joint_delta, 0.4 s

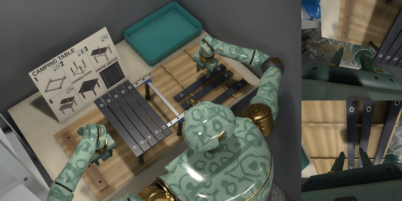R joints 66 64 -61 99 -140 113 71, 473 -380 110, 0 1 -100, -97 -23 0, 45. L joints 130 66 -108 132 -108 109 28, 353 268 259, 0 -1 -100, -2 -100 1, 50. Torso joints 325. Base. Camera -177 406 1557, 41 -29 -86, -62 -78 -3

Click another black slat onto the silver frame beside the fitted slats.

R439527534419526432557500 B500500500
